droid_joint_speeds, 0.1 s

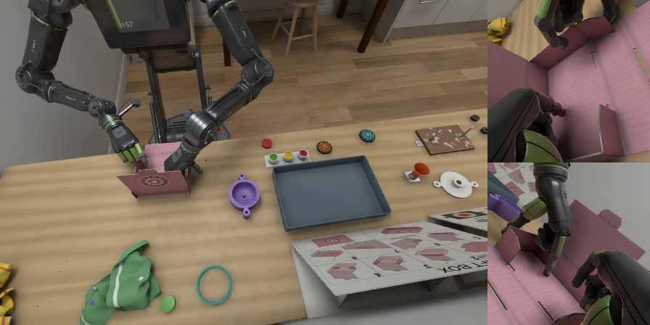R joints 17 42 -56 118 -16 -33 58, 447 -63 31, 49 29 -83, 71 43 56, 36, tips 15 12 112, 15 82 113, 6 44 74, -10 40 66, -21 39 59. L joints 47 27 -55 87 62 -65 -35, 515 64 16, 14 9 -99, -25 97 5, 66, tips 15 9 124, 14 -102 125, 6 -43 74, -10 -40 66, -21 -39 60. Torso joints 369. Base. Camera 920 207 749, -51 7 -86, 14 99 0

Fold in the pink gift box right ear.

[-0.10, -0.42, 0.12, -0.12, -0.31, -0.31, 0.04, 0.63, 0.000, 0.000, 0.000, 0.000, 0.000, 0.000, 0.000, 0.000, 0.000, 0.000, 0.000, 0.000, 0.000, 0.000, 0.000, 0.00, 0.00, 0.00, 0.00, 0.00, 0.00, 0.00, 0.30, 0.000, 0.000, 0.000, 0.000, 0.000, 0.000, 0.000, 0.000, 0.000, 0.000, 0.000, 0.000, 0.000, 0.000, 0.000, 0.000, 0.000, 0.000, 0.00]
